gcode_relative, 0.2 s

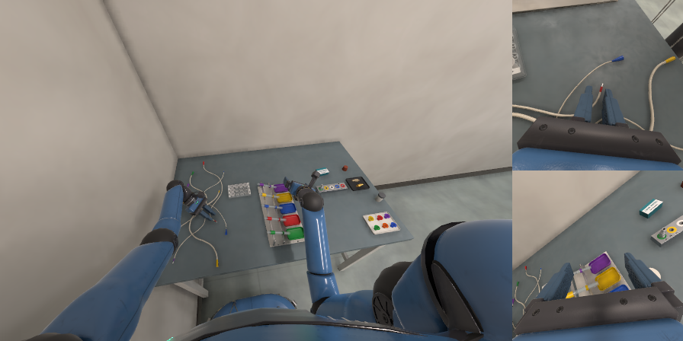R 568 -281 1002, 81 -11 -58, -32 -91 -28, 94. L 546 145 850, -35 -58 -73, -86 51 1, 21. Base. Camera 107 -14 1650, 66 -11 -74, -16 -99 0

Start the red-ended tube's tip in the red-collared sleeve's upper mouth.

T2 G91 G1 X-0.2 Y-0.9 Z-8.1 A-0.1 B-0.2 C-0.3 S21.4
